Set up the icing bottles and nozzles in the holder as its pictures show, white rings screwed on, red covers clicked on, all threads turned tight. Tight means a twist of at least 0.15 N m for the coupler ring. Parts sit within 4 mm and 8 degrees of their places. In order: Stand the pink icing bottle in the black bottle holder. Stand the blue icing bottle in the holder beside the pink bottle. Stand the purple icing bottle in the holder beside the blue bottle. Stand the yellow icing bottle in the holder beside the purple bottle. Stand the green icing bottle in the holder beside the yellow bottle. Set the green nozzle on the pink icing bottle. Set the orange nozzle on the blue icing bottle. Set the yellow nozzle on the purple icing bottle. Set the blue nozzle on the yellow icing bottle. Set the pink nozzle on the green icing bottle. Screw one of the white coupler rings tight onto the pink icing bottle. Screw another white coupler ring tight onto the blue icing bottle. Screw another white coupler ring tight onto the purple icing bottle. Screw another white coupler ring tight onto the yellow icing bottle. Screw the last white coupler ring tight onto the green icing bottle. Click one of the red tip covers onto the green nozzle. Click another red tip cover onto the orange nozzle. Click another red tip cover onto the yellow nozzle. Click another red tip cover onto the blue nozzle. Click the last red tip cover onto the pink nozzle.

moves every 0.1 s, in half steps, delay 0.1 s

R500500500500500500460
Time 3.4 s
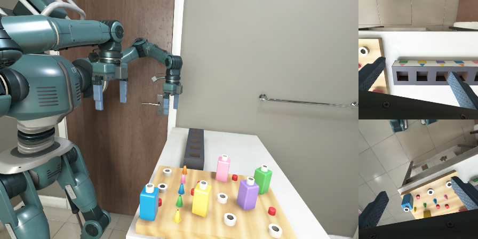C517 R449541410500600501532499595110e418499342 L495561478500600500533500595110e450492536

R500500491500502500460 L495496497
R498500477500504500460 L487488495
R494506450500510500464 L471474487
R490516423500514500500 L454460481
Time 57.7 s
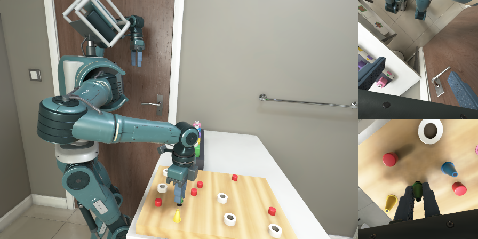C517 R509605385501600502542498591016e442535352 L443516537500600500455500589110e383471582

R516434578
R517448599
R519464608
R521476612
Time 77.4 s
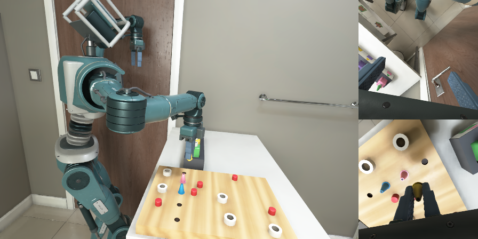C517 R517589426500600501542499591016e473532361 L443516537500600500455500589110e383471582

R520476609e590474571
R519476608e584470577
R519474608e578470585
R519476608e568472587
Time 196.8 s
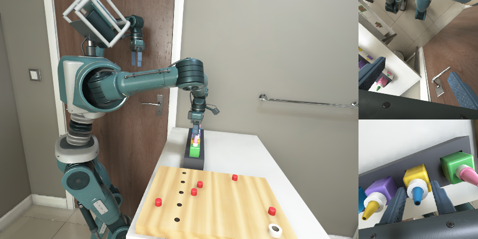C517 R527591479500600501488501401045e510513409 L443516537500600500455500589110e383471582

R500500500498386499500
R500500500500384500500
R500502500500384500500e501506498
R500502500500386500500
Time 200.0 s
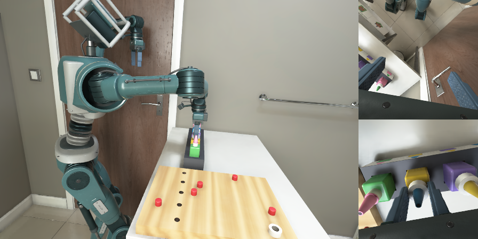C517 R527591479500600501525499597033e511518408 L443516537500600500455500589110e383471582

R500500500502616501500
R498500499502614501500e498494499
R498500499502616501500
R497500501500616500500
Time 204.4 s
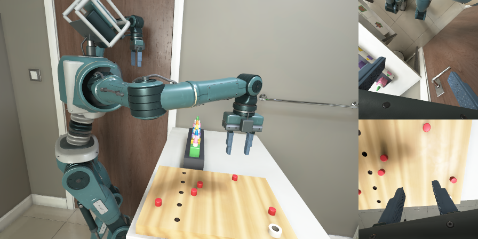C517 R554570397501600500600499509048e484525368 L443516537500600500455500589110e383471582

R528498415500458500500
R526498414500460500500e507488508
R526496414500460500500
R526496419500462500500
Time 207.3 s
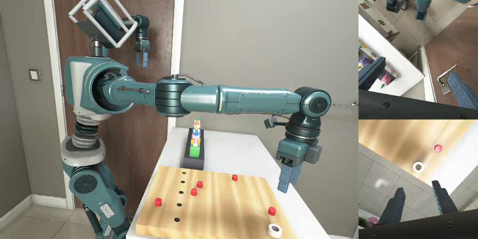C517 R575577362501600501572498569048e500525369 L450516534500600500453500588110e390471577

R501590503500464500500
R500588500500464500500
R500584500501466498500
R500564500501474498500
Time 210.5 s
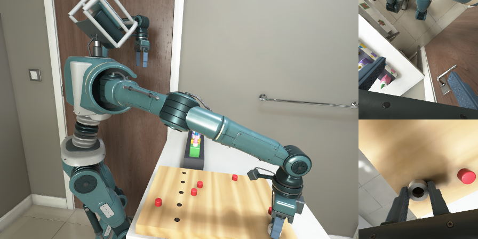C517 R575610362501600501542498591033e504533373 L450516534500600500453500588110e390471577

R496468507500488500500
R485450528500478500500
R474442552500470500500
R463446571500464500500
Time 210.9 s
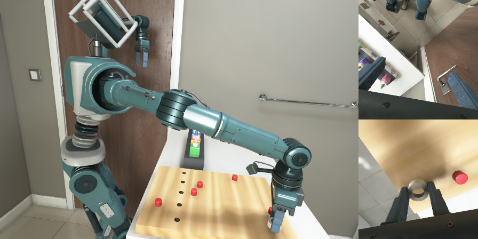C517 R574604365501600501534498594033e500531369 L450516534500600500453500588110e390471577

R459456585500462500500
R456466590501462503500
R455472592501464503500
R453478593502464501500
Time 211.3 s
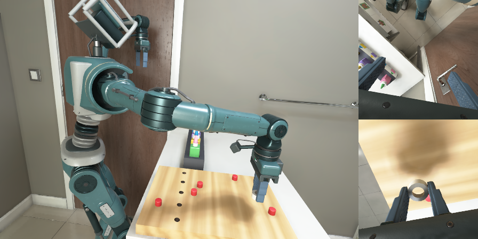C517 R564593384501600501504499600033e491530362 L450516534500600500453500588110e390471577

R452478594502462501500
R453478593500462500500
R453478595500462500500
R453478595501462503500
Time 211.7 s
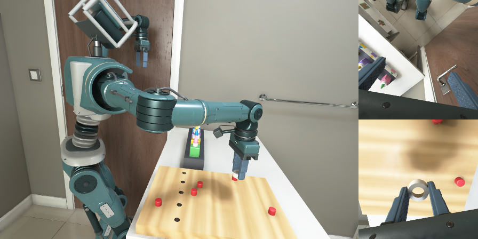C517 R554588403501600501477499597033e491530361 L450516534500600500453500588110e390471577

R454478593501462503500e521482515 Le500500500
R454478593502462501500
R454476593500462500500
R453480593499462502500
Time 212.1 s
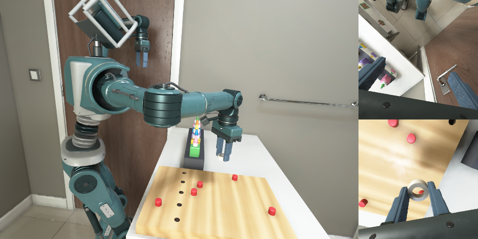C517 R544584423501600501451499587033e496526366 L450516534500600500453500588110e390471577

R454478593502464501500
R454478593502464501500
R454480593502462501500e543468551
R453484593500462500500
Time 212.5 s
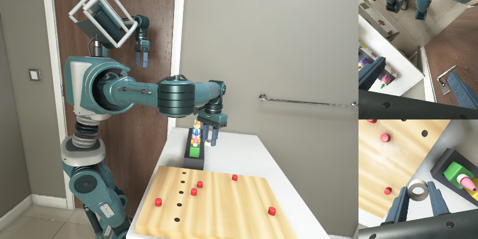C517 R535580440500600501432499573033e502523372 L450516534500600500453500588110e390471577

R456488585500466500500
R467498564502474501500
R482508540502482501500
R493508519
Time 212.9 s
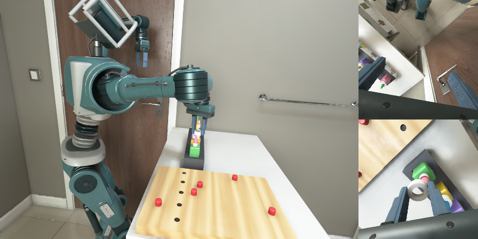C517 R525578458500600501415499553033e511517384 L450516534500600500453500588110e390471577

R497502505
hold
hold
R503514499500492500500
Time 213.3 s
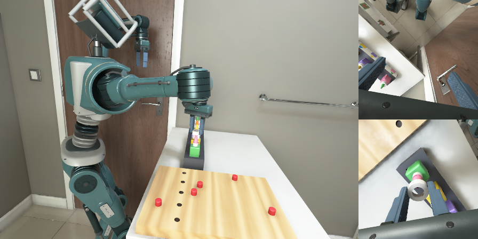C517 R525578460500600501414499552033e512517385 L450516534500600500453500588110e390471577

R503530499500484500500
R503544499500478500500
R500548500501476498500
R500540500500480500500e504508502
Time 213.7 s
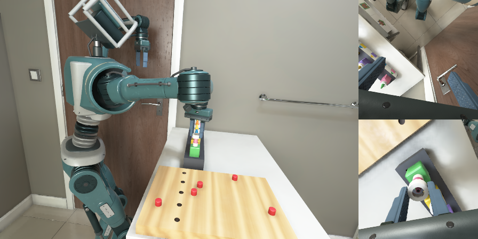C517 R525584459499600501410499543033e512519385 L450516534500600500453500588110e390471577

R500526500500494500500e503500504
R502512501500540500500
R500504500500584500500
R501504498500608500500
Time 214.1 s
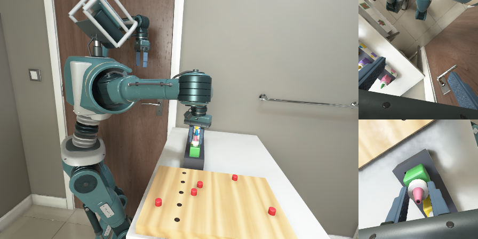C517 R525590460500600501415499552033e513520386 L450516534500600500453500588110e390471577

R501504498500614500500e499494502
R501504498500616500500
R499504497500616500500
R499504497500616500500
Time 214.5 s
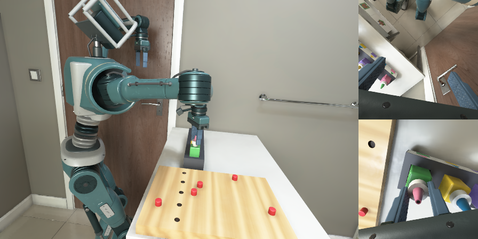C517 R525590459500600501479499598033e513520386 L450516534500600500453500588110e390472577

R499504497499616502500e500496500
R499504497499614502500
R499504497500614500500
R499504497500616500500
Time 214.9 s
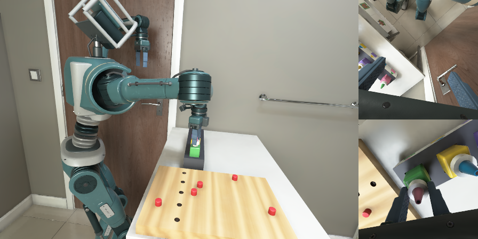C517 R525590459500600501549499587033e513519386 L450516534500600500453500588110e390472577

R499504497499616502500e501494503
R498504499499616502500
R498504499500616500500
R498504499500614500500
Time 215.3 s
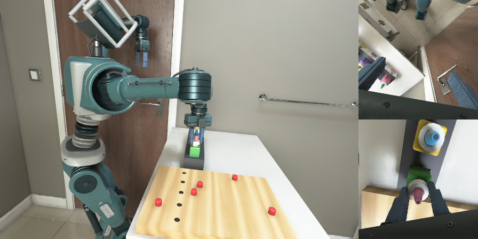C517 R525590459500600501599500513033e513519386 L450516534500600500453500588110e390471577

R498504499500614500500e500498500
R498504499500614500500
R498504499500614500500
R498504499502614501500e499494502
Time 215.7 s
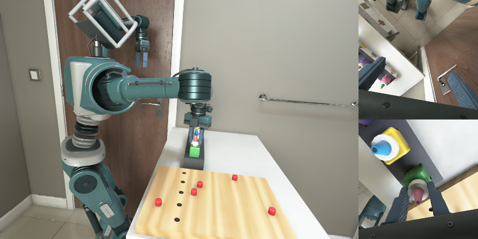C517 R525590459500600501577501436033e513519386 L450516534500600500453500588110e390471577

R498504499502616501500
R498504499499614502500
R497504501499614502500
R497504501500616500500
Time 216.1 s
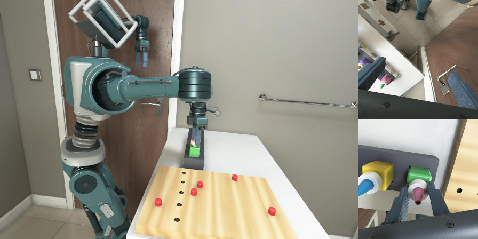C517 R525590459500600501506501400033e513518386 L450516534500600500453500588110e390471577

R497504501502616501500e500494504
R500504500502614501500
R500504500501614503500
R500504500501614503500
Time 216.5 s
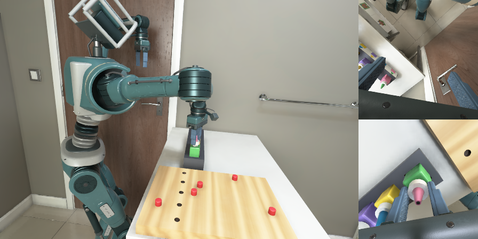C517 R525590459500600501431501428033e513518387 L450516534500600500453500588110e390472577

R500504500500608500500
R499504502500570500500e501494503
hold
hold
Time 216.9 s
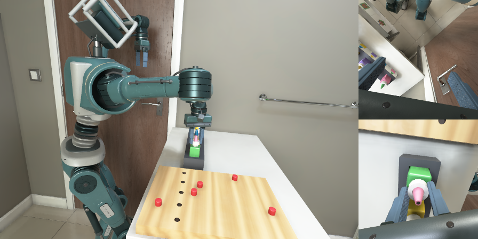C517 R525590459500600501402500481033e513517387 L450516534500600500453500588110e390471577

hold
R498502499500502500511
hold
R500502500500500500500
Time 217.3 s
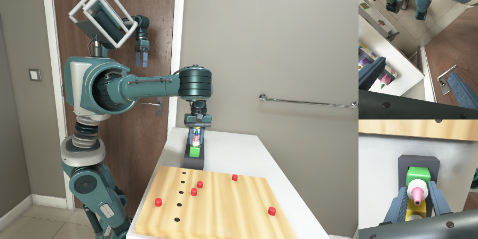C517 R525590459500600501402500482041e513517387 L450516534500600500453500588110e390471577

hold
R500500500500474500500
R500500500500432500500
R500500500500400500500
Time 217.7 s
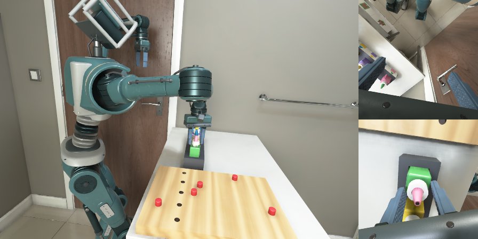C517 R525591459500600501408500460044e513518387 L450516534500600500453500588110e390471577

R500500500500388500500
R500500500500386500500e500498500
R500500500500384500500
R500498500500386500500
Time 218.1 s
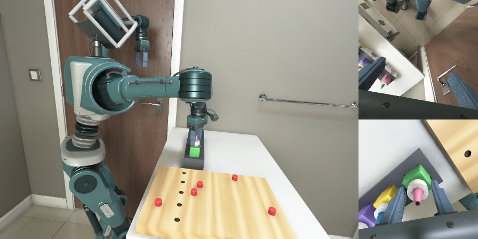C517 R525590459500600501466501406044e513518387 L450516534500600500453500588110e390471577

R500500500500386500500
R500500500500386500500e500500500
R500500500500386500500
R500500500500386500500
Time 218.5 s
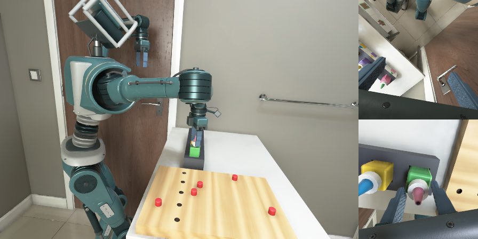C517 R525590459500600501546501411044e513519386 L450516534500600500453500588110e390471577

R500500500500386500500
R501500498500384500500e499496502
R500500500500384500500
R502498501500386500500
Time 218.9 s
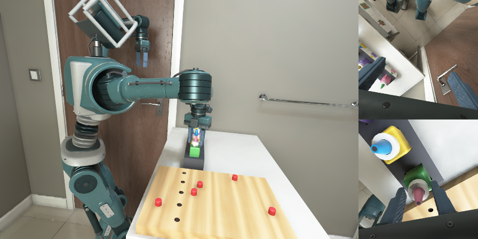C517 R525591459499600501594501465044e513519386 L450516534500600500453500588110e390471577

R500500500500388500500
R501500498500386500500
R500500500500386500500e500498500
R500500500500386500500
